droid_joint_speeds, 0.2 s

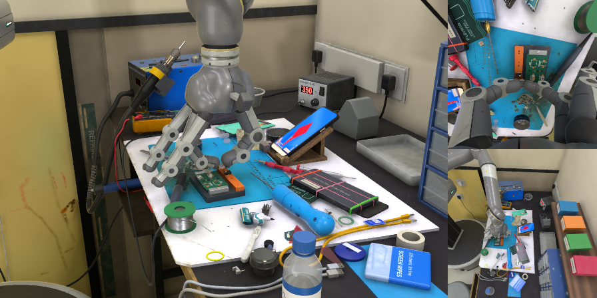R joints -49 77 -67 118 -71 -76 -58, 510 -49 33, -2 0 -100, -98 -22 2, 3, tips 0 -14 158, 30 115 165, 0 12 160, -30 116 164. Torso joints 678. Base. Camera 402 -833 381, 13 92 -37, 99 -15 -1

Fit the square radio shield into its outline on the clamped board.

[0.22, 0.06, -0.07, 0.08, 0.09, -0.10, -0.30, 1.00, 0.000, 0.000, 0.000, 0.000, 0.000, 0.000, 0.000, 0.000, 0.000, 0.000, 0.000, 0.000, -0.007, 0.000, 0.000, 0.00]
